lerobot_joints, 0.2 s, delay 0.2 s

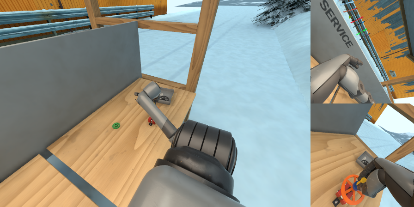R joints -6 25 27 108 -2 -87 49, 399 -612 168, 3 -1 -100, 32 -95 2, 7, tips 16 33 123, 24 55 125, 6 57 125, -14 43 56. L joints 10 61 35 121 98 -59 99, 534 318 629, 31 -95 9, -92 -27 30, 96, tips 17 13 122, 29 -106 123, 6 -107 125, -18 -107 121. Torso joints 782. Base. Head -62 41. Camera 91 -76 706, 36 -67 -65, -88 -47 0
{"right_j1.pos": -5.8, "right_j2.pos": 24.7, "right_j3.pos": 26.8, "right_j4.pos": 108.4, "right_j5.pos": -2.2, "right_j6.pos": -87.0, "right_j7.pos": 48.7, "right_grip.pos": 7, "right_thumb_x.pos": 15.9, "right_thumb_y.pos": 33.1, "right_thumb_z.pos": 122.7, "right_index_x.pos": 24.2, "right_index_y.pos": 54.9, "right_index_z.pos": 124.5, "right_middle_x.pos": 5.6, "right_middle_y.pos": 57.2, "right_middle_z.pos": 125.0, "right_ring_x.pos": -13.6, "right_ring_y.pos": 42.9, "right_ring_z.pos": 56.2, "left_j1.pos": 10.2, "left_j2.pos": 61.3, "left_j3.pos": 35.2, "left_j4.pos": 121.4, "left_j5.pos": 97.9, "left_j6.pos": -59.0, "left_j7.pos": 98.5, "left_grip.pos": 100, "left_thumb_x.pos": 16.9, "left_thumb_y.pos": 12.7, "left_thumb_z.pos": 121.9, "left_index_x.pos": 29.1, "left_index_y.pos": -106.0, "left_index_z.pos": 123.5, "left_middle_x.pos": 5.6, "left_middle_y.pos": -106.9, "left_middle_z.pos": 124.6, "left_ring_x.pos": -18.0, "left_ring_y.pos": -107.0, "left_ring_z.pos": 121.0, "t1.pos": 782.0, "forward.pos": 0.0, "left.pos": 0.0, "turn_left.pos": 0.0, "pan.pos": -61.7, "tilt.pos": 40.5}

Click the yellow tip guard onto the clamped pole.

{"right_j1.pos": -5.5, "right_j2.pos": 24.9, "right_j3.pos": 26.9, "right_j4.pos": 108.6, "right_j5.pos": -1.9, "right_j6.pos": -87.6, "right_j7.pos": 48.5, "right_grip.pos": 13, "right_thumb_x.pos": 15.7, "right_thumb_y.pos": 30.1, "right_thumb_z.pos": 122.3, "right_index_x.pos": 24.3, "right_index_y.pos": 58.3, "right_index_z.pos": 123.9, "right_middle_x.pos": 5.6, "right_middle_y.pos": 60.7, "right_middle_z.pos": 124.7, "right_ring_x.pos": -13.4, "right_ring_y.pos": 42.5, "right_ring_z.pos": 56.4, "left_j1.pos": 10.2, "left_j2.pos": 61.2, "left_j3.pos": 35.2, "left_j4.pos": 121.4, "left_j5.pos": 97.9, "left_j6.pos": -59.0, "left_j7.pos": 98.4, "left_grip.pos": 100, "left_thumb_x.pos": 16.8, "left_thumb_y.pos": 12.6, "left_thumb_z.pos": 122.0, "left_index_x.pos": 29.1, "left_index_y.pos": -105.9, "left_index_z.pos": 123.5, "left_middle_x.pos": 5.6, "left_middle_y.pos": -106.9, "left_middle_z.pos": 124.6, "left_ring_x.pos": -18.0, "left_ring_y.pos": -107.0, "left_ring_z.pos": 121.0, "t1.pos": 782.2, "forward.pos": -0.1, "left.pos": 0.0, "turn_left.pos": 0.0, "pan.pos": -61.7, "tilt.pos": 40.5}
